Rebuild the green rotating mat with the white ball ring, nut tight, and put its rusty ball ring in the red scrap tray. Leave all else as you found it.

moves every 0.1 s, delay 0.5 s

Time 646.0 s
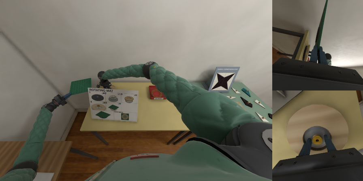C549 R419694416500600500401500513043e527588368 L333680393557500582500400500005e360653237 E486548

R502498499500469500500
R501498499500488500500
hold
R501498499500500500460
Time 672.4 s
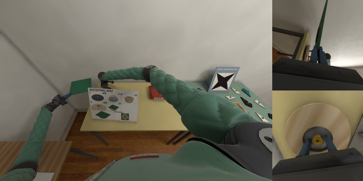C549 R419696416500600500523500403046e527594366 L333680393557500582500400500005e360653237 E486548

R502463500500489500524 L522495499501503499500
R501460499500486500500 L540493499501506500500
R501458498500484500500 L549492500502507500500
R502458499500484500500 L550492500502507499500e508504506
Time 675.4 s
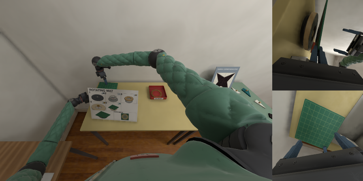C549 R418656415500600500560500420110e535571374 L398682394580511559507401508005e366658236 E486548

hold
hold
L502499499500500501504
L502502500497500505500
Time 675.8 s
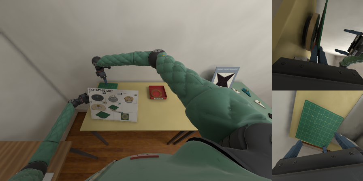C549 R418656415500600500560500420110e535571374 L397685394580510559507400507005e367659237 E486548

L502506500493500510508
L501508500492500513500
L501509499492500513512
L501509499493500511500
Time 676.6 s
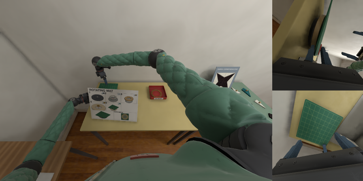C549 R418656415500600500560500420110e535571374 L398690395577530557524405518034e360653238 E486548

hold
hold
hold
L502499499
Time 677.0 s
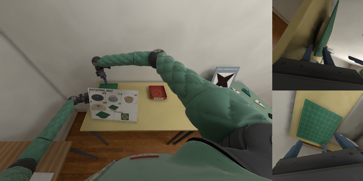C549 R418656416500600500560500420110e535571374 L397692395574538555531408523034e357651238 E486548

hold
L502499500
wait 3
L490493491
L480487484
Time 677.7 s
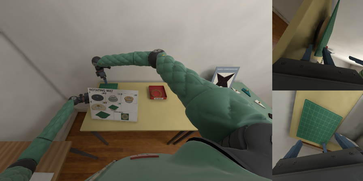C549 R418656415500600500560500420110e535571374 L398693395574539555531408523034e357651239 E486548

L476483481
L479478482
L482467485
L487455490500500500540
L488450491500500500540e480479498
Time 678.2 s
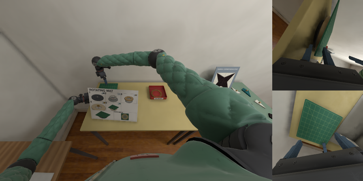C549 R418657415500600500560500420110e535571374 L395691393574539555531408523034e354649235 E486548

L490454491500500500540
L494470494500500500540
L499487497500501500540
L501496499500501500535
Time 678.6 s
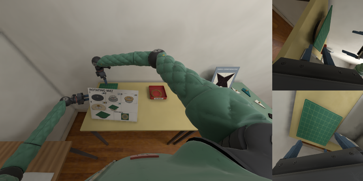C549 R418656416500600500560500420110e536571374 L387683387574539555531408523034e349645230 E486548

hold
hold
hold
hold
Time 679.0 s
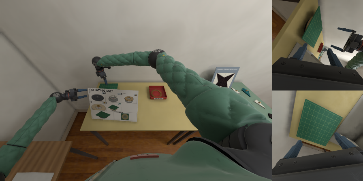C549 R418657416500600500560500420110e535571374 L382665383573539556531408523076e341637226 E486548

hold
hold
hold
hold
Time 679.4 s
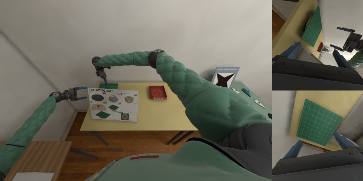C549 R418657416500600500560500420110e536571374 L382665383574539555531408523110e341637226 E486548

hold
hold
hold
hold
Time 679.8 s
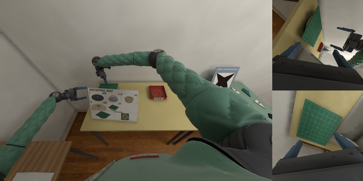C549 R418657416500600500560500420110e536571374 L382665383574539555531408523110e341637226 E486548

hold
hold
hold
hold
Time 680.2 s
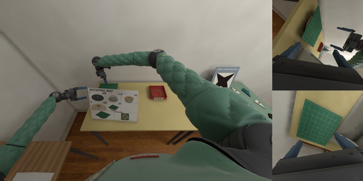C549 R418657416500600500560500420110e536571374 L382665383574539555531408523110e341637226 E486548

done
